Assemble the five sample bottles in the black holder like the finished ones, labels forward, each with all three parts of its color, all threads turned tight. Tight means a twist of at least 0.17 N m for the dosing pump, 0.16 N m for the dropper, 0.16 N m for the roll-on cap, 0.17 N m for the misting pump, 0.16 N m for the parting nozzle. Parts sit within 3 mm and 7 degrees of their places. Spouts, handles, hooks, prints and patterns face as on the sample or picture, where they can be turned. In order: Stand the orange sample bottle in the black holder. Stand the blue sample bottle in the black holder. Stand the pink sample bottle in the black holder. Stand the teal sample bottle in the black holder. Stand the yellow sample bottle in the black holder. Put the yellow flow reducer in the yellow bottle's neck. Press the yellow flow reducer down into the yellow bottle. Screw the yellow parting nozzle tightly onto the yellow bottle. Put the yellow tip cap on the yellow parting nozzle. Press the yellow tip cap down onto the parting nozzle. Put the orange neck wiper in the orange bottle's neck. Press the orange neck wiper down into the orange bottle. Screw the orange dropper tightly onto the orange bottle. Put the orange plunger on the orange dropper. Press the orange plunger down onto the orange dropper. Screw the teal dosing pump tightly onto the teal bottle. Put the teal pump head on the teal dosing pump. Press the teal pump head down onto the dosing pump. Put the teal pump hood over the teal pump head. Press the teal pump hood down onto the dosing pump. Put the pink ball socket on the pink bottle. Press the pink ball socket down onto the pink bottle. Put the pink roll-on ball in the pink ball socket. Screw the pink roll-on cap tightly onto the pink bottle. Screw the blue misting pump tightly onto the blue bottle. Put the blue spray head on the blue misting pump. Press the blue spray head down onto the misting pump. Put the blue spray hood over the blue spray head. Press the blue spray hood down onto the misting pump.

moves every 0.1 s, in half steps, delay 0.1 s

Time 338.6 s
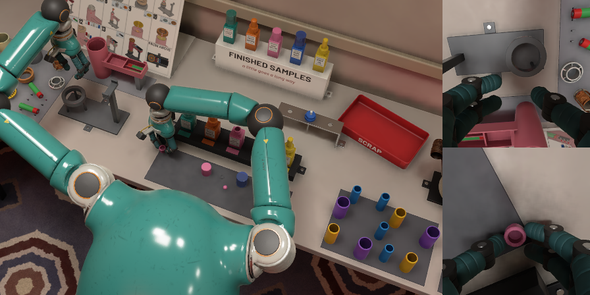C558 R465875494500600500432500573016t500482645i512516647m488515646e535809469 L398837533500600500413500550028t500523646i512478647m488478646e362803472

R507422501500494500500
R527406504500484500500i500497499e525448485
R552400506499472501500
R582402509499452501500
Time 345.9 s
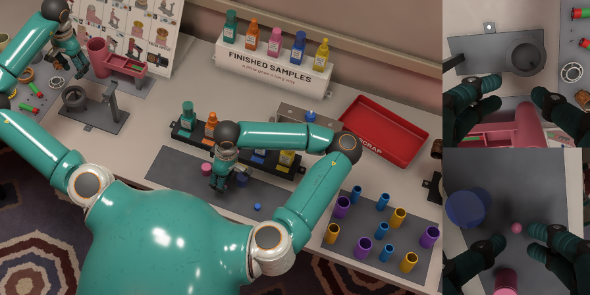C558 R510873462500600500449500414020t500481645i512518647m488518647e584818454 L398837533500600500413500550028t500523646i512478647m488478646e362803472

R499512501
R497520500
R499522499t500503500i500496500m500496500
R500518500t500504500i500495500m500495500
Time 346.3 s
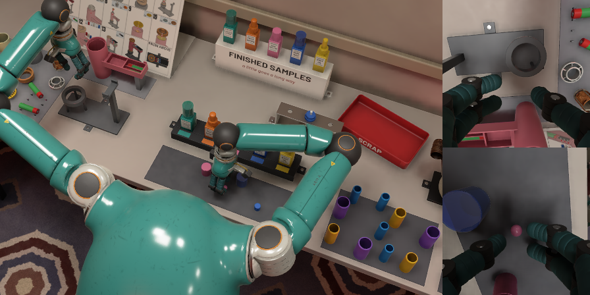C558 R510877462500600500449500414019t500482645i512518647m488517647e584821454 L398837533500600500413500550028t500523646i512478647m488478646e362803472

R500510500i500495500m500495500
Rt500504500i500495500m500495500
Rt500504500i500495500m500495500
Rt500504500i500495500m500495500
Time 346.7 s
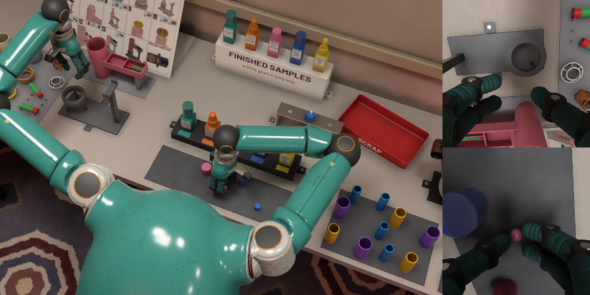C558 R510878462500600500449500414008t500487645i512512647m488511647e584821454 L398837533500600500413500550028t500523646i512478647m488478646e362803472

Rt500504501i500495500m500495500
Rt500499500i500500499m500495500
R500494500t500502499i500497499m500499499
R500482500m500500499
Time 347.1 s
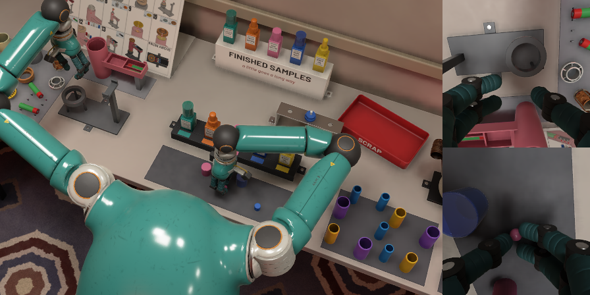C558 R510877462500600500449500414004t500488646i512511647m488506646e584821454 L398837533500600500413500550028t500523646i512478647m488478646e362803472

R502460504500498500500t500504499i500496499m500500499
R503440511500490500500
R508426532500470500500t500503499e497456494
R513424556500448500500
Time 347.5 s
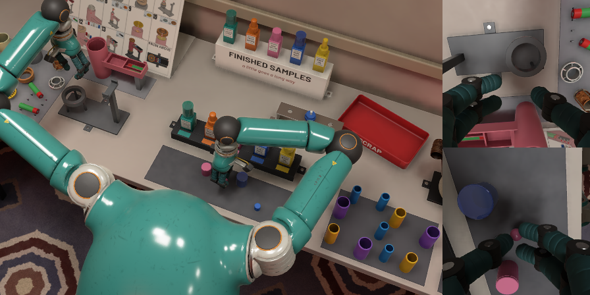C558 R511865465500600500458500409003t500489646i512511647m488507646e584814453 L398837533500600500413500550028t500523646i512478647m488478646e362803472

R518428577500430500500
R522436590500416500500
R524446597501408501500
R525456598501406501500e481494512
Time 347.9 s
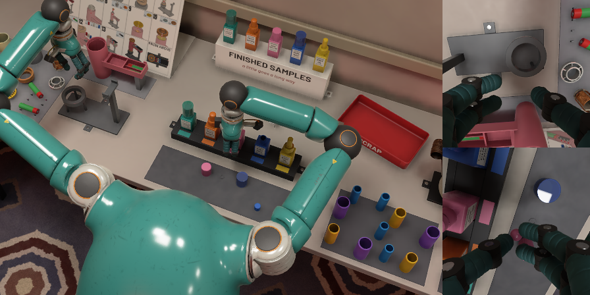C558 R515851484500600499516500401003t500489645i512511647m488507646e582812455 L398837533499600500413500550028t500523646i512478647m488478646e362803472

R522472581501422501500e480484509
R514488555501446501500e489482503
R508504530503470500500e494486500
R502510513503488500500e501498499
